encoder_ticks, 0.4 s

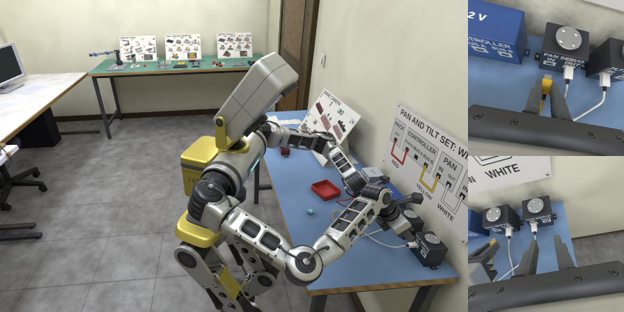R joints 72 12 -63 82 -133 74 31, 595 31 946, 56 32 -76, 50 -87 0, 28. L joints 71 37 -80 102 -145 91 89, 549 192 863, 57 27 -78, 43 -90 0, 16. Torso joints 350. Base. Camera 379 -784 1627, -34 79 -51, 92 39 -2
2863,2190,1332,2985,538,2894,2404,28,2851,2468,1138,3212,403,3080,3059,16,350,0,0,2048

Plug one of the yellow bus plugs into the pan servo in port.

2863,2190,1332,2985,538,2894,2403,28,2849,2458,1138,3195,398,3086,3071,0,350,0,0,2048
